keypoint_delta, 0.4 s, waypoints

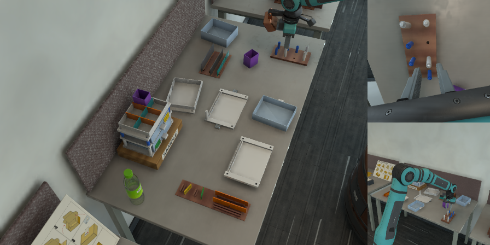R 362 1134 1306, 0 100 0, -25 0 -97, 30. Camera 1860, -6 78 62, 100 8 0

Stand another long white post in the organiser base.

R499550500501500501502500501
